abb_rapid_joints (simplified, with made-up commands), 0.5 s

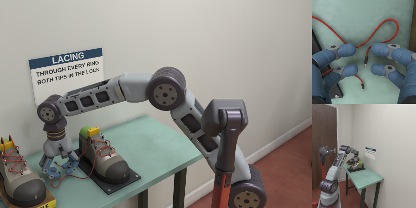R joints -49 34 78 0 69 -41, 734 476 15, 0 0 -100, 0 100 0, 21, tips 19 -18 131, 18 18 131, -18 18 131, -18 -18 130. Torso joints 174. Base. Camera -189 696 697, 76 -51 -41, -55 -84 2
MoveAbsJ [-48.8,33.5,77.8,0.0,68.8,-40.9], v10, fine, tool0;
g_MoveTo 20.7;
Set_thumb [18.6,-18.5,130.8];
Set_index [18.4,18.2,130.9];
Set_middle [-18.4,18.1,130.9];
Set_ring [-18.4,-17.9,130.4];
Set_torso [173.7];
Set_base [0.0,0.0,0.0];

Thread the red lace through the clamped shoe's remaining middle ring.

MoveAbsJ [-49.6,33.5,78.6,-0.1,67.9,-35.7], v20, fine, tool0;
g_MoveTo 20.4;
Set_thumb [18.6,-18.7,130.9];
Set_index [18.4,18.0,131.0];
Set_middle [-18.4,17.6,131.0];
Set_ring [-18.4,-17.6,131.0];
Set_base [0.2,0.0,0.0];
